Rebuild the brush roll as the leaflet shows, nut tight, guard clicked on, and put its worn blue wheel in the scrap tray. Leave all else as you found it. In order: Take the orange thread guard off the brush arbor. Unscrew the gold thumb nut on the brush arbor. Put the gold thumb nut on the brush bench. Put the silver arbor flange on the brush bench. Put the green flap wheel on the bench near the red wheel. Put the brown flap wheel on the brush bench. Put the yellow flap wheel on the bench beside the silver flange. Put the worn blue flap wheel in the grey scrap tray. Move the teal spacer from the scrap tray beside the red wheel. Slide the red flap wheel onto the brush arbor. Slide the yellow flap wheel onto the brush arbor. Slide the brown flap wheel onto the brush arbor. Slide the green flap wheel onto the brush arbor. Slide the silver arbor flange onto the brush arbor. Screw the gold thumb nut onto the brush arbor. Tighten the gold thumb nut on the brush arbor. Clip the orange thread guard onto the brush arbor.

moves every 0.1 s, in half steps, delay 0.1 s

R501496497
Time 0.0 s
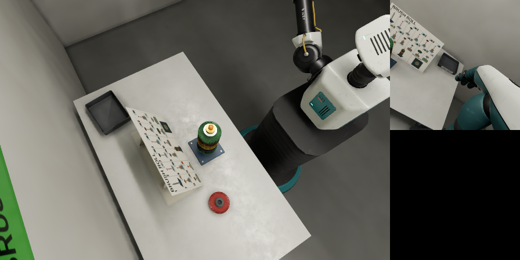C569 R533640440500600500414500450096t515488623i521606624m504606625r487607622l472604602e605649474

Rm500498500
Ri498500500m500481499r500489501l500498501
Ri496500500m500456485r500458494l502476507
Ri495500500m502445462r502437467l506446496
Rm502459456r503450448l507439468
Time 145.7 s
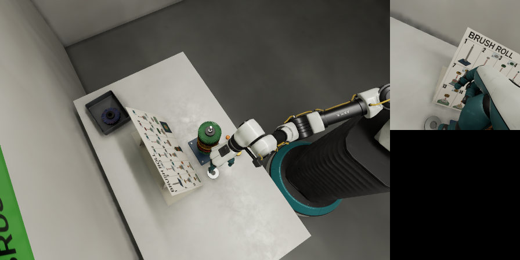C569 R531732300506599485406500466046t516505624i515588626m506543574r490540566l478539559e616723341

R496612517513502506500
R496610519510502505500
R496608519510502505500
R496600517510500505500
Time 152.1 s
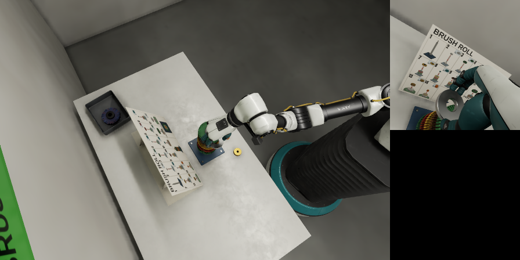C569 R524707324500600500405500469050t515513624i524577625m506578625r490543556l478542551e608708347

R486500564501494502500
R494518542
R500520522
R502510506500500500500
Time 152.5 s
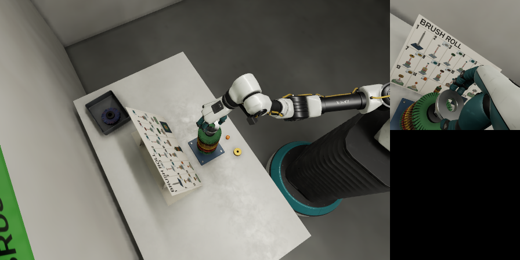C569 R521707338500600500406500466050t515513624i524577625m506578625r490543556l478542551e606706357

hold
hold
hold
R504506500
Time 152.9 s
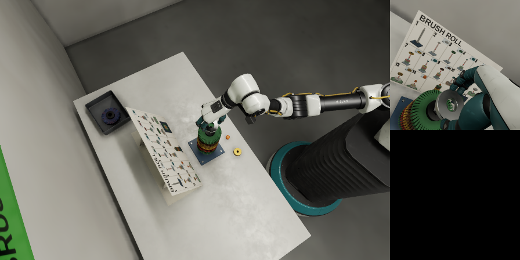C569 R521709339500600500406500466050t515513624i524577625m506578625r490543556l478542551e607707358

R504518500
R504532500
R503538501
R503538501
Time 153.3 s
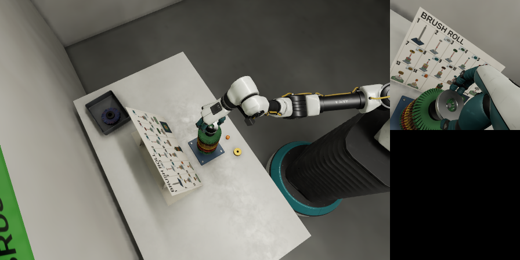C569 R521713339500600500406500466050t515513624i524577625m506578625r490543556l478542551e607709360

R504530500
R504522500
R504518500
R503510501
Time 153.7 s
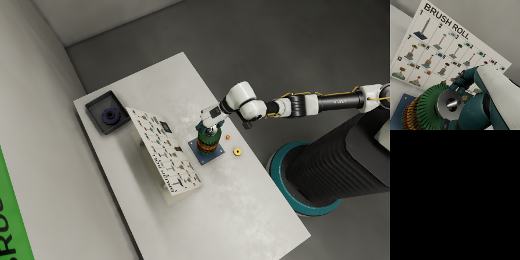C569 R521720339500600500406500466050t515513624i524577625m506578625r490543556l478542551e609714362

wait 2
Rt501517498i499491499m500491499
R504496500t500506500i500497500m500497500
R504494500t500499500i500501500m500501500
R504490500t500497500i500503500m500503500
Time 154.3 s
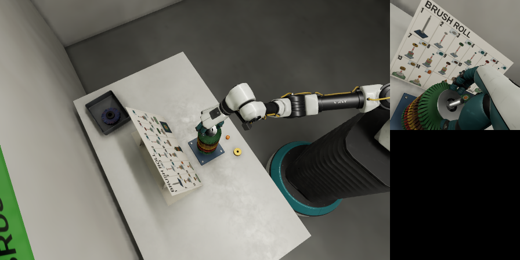C569 R521722339500600500406500466051t515512625i525578626m506579626r490543556l478542551e610715363

R504474500500496500500t500495500i500505500m500505500
R507456496500494500500t500492500i499510500m500510500r500498504l501499504
R519452485500490500500t500495500i499508500m500507500r500499503l500499503
R535462473500486500500r500498507l501498506
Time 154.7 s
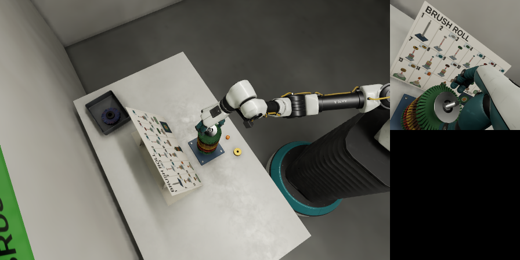C569 R521716338500600500407500464066t515505625i524586626m506587626r490542558l478541553e609712362

R556482461500488500500t500501500i500501500r500499504l500500503
R572502453500494500500r500500504l500500503
R581528452r500500502l500500502
R583550458500502500500r500500502
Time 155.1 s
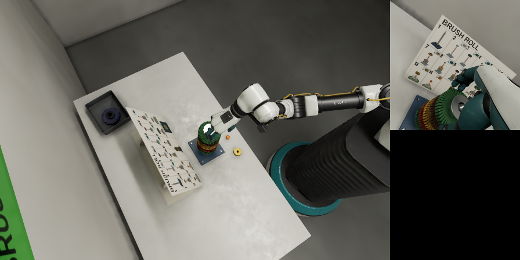C569 R532715330500600500409500458068t515505625i524589626m506588626r490541563l478540557e610716362

R580568472499506498500r500500502
R575578483499508498500r500500502l501500501
R566586495499508498500r500499501
R559592502499506498500r500499501
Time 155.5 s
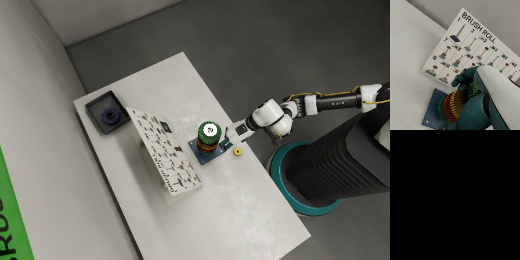C569 R547729324500600500408500461068t515505625i524589626m506588626r490541566l479540559e618729370

R550594511500506500500l500499501
R544596517500506500500
R537598521
R531598525499504498500
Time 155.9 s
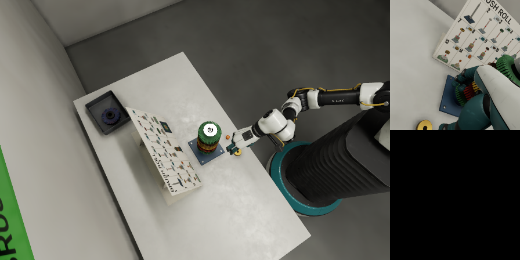C569 R556749327500600500406500465068t515505625i524589626m506588626r490540566l478539560e629737384

R525596527
R519590526
R512572518
R507550510
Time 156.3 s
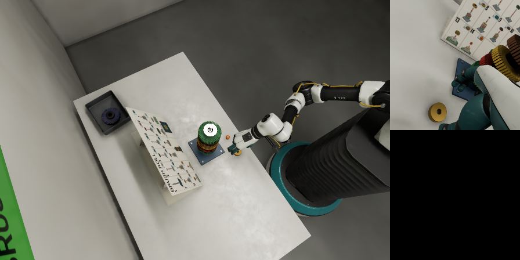C569 R561768332500600500406500467068t515505625i524589626m506588626r490540566l478539560e639740394

R504526502
R503508501501498502500
hold
hold
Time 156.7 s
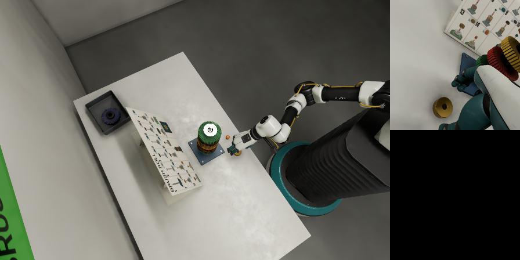C569 R561773333500600500406500466068t515505625i524589626m506588626r490540566l478539560e642742395

R502496499
R502500499t500504500i500496500m500495500
R502508499
R502516499i500496500m500495500
R502520499t500503500i500496500m500496500
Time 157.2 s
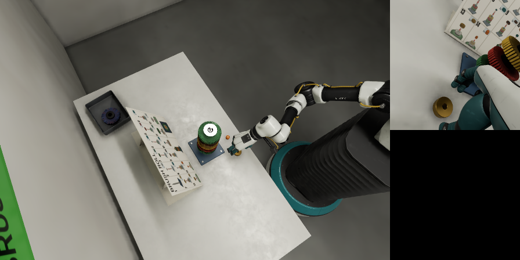C569 R561774333500600500406500466062t515508625i524586626m506585626r490540566l478539560e643743395

R502520499t500503500i500496500
R502520499t500503500
R503518501m500498499
R503516501t501509499i500495499m500495498r500500498l501501498
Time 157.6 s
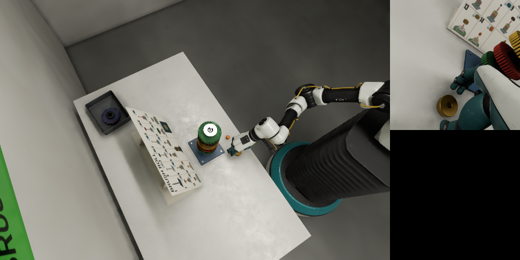C569 R561779333500600500406500466055t515511625i524581626m506581626r490540566l478539560e645745393

R502510499t500502500i500498500m500498500r500500499l501500500
Ri500501500m500501501r500500501
Rt500497500i500502500m500503501r500500501l500500501
Rt500498500
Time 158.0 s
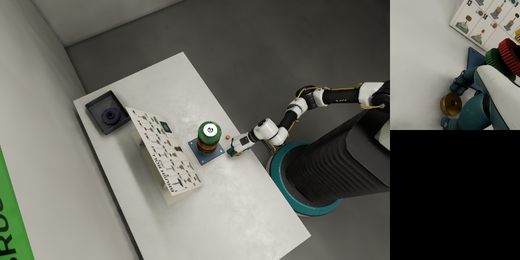C569 R561782333500600500406500466048t515515625i524579625m506578625r490540566l479539559e646746392

hold
Rt500505500i500495500m500495500
hold
Rt500505500i500495500m500495500
Rt500504500i500495500m500495500
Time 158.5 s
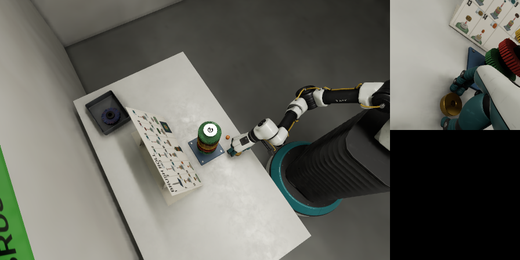C569 R561782333500600500406500466044t515517624i524576625m506576626r490540566l479539560e646746392

Rt500504500i500495500m500495500
Rt500504500i500495500m500495500
Rt500504500i500495500m500494500
Rt500502499i500499500m500498499
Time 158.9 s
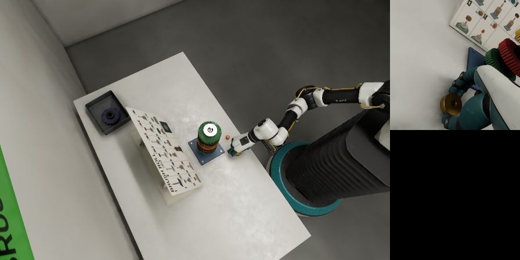C569 R561782333500600500406500466035t515521625i524570625m506571626r490540566l479539560e646746392

Rt500509498i499497499m500496498r500500498l500500498
Rt501516496i499494498m500493497r500500497
Rt501518496i499493498m500492497r500500497l501500497
R503490501t501518496i499492498m500491497r500500497
R502480499r500500497l501501497
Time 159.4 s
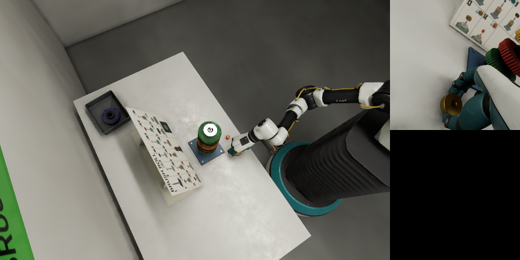C569 R561782333500600500406500466032t515522624i524570625m506570625r490540563l479539557e646746392

R502456499500498500500t501517496r500500497
R501432494500494500500r500500497l500500498
R495406484500484500500r500500497l500500498
R489394472500476500500
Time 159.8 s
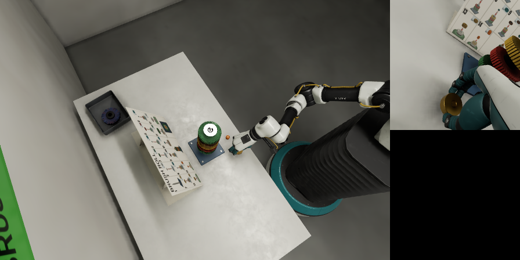C569 R561773332500600500407500463032t515522624i523570625m506570625r490540560l479540554e643743395

R480388463500470500500r500501498l500501498
R476392459500470500500
R468392459500470500500
R462394463500470500500r499501499l500501499
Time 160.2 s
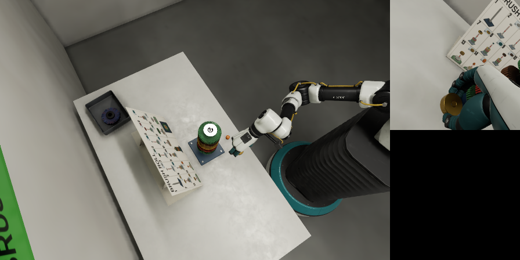C569 R556752325500600500416500446032t515522624i523570625m506570625r490541558l479541552e632735391

R454392473500474500500
R450392482500476500500
R446394494498480501500t502517496r500501499
R443398508498484501500
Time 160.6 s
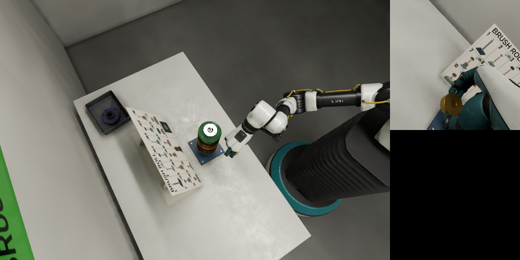C569 R546732320501600500427501431032t515522624i523570625m506570625r490541557l478542551e620729376

R440402522499488503500
R440408532501490502500
R441418541501492502500
R444430546500492500500
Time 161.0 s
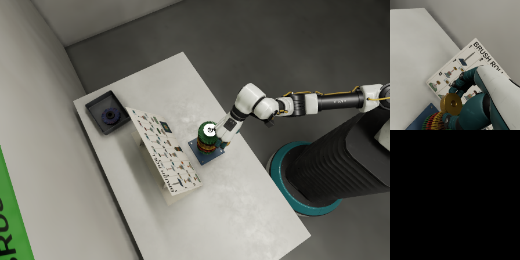C569 R534713325500600500434500425032t515522624i523570625m506570625r490542556l478542551e610715364

R449446550501488502500
R457462547501486502500
R468486542501482502500
R479502533499478503500
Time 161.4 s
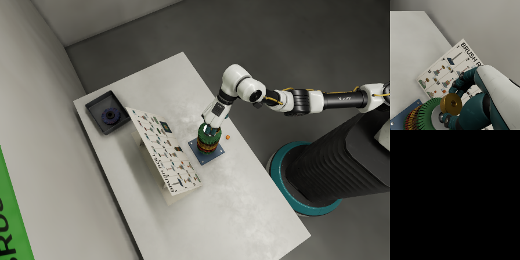C569 R523705335501600500441500420032t515522624i523570625m506570625r490542556l478542551e604697358

R489514519499476503500
R498514508501480502500
R504508502
hold
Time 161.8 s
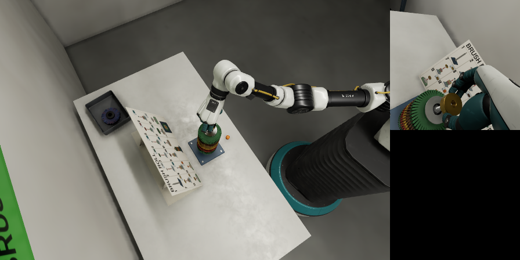C569 R520708339500600500453500412032t515522624i523570625m506570625r490542556l478542551e603688357

hold
hold
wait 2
R509496499
hold
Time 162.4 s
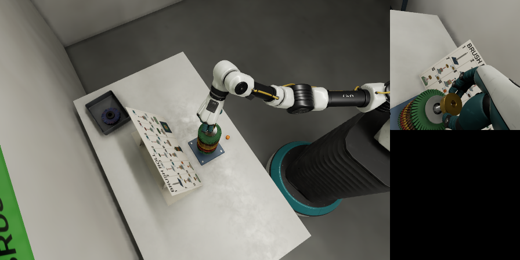C569 R520708339500600500453500412032t515522624i523570625m506570625r490542556l478542551e603688357

hold
hold
R507502500
R507510500
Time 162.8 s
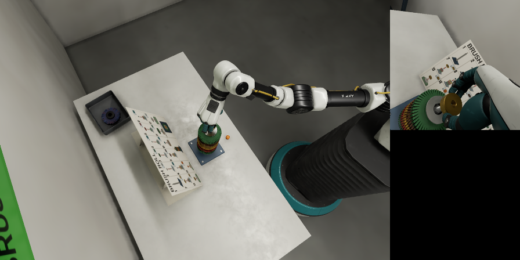C569 R521708339500600500453500412032t515522624i523570625m506570625r490542556l478542551e603689357

R507514500
R506510501
R506508501
R506508498
